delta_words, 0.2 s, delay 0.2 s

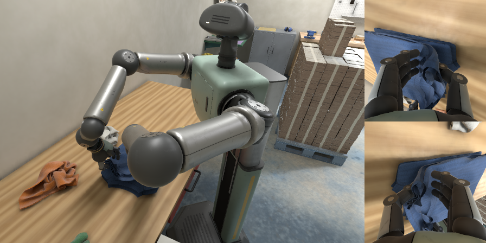R -301 685 692, 10 91 41, 28 -42 86, 25, tips 0 -22 145, 23 21 147, 0 21 147, -23 21 147. L -111 687 634, 11 91 40, -28 41 -87, 25, tips 0 22 145, 23 -21 146, 0 -21 146, -23 -21 146. Base. Camera 1635, 2 55 83, 100 -3 0

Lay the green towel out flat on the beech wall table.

R left 1 up 2 near 5 tipnear 1 open 5t500498500i500503500m500503500r500503500 L left 2 up 3 near 5 tipaway 0 open 6t500503500i500497500m500496500r500497500 B500500500
